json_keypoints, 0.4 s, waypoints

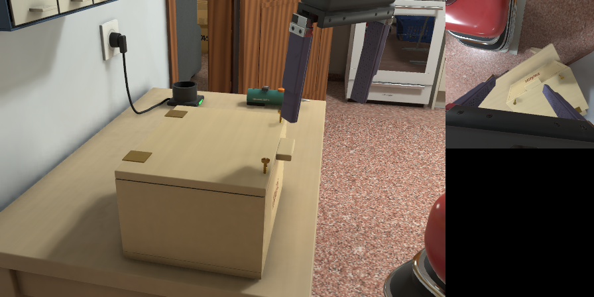R 272 299 208, 13 0 -99, -4 100 0, 128. Camera -163 745 421, 77 -48 -43, -53 -85 0
{"arm": {"points": [256.1, 298.4, 327.0, 274.5, 225.0, 208.1, 268.8, 372.9, 208.1]}}

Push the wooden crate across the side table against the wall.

{"arm": {"points": [136.5, 345.7, 289.0, 193.7, 276.8, 180.1, 174.1, 423.4, 177.6]}}
